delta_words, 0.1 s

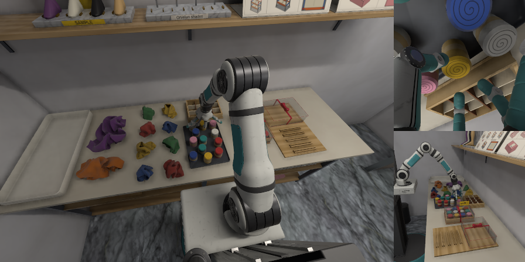R 45 759 642, -4 97 24, -15 -24 96, 58, tips 0 -37 147, 112 -36 129, 22 30 147, -22 30 146, -113 -37 129. Base. Camera 853, 0 81 59, 100 0 0

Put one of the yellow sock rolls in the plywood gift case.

R down 4 close 1t500500500i500500500m500500500r500499500l500500501 B500500500
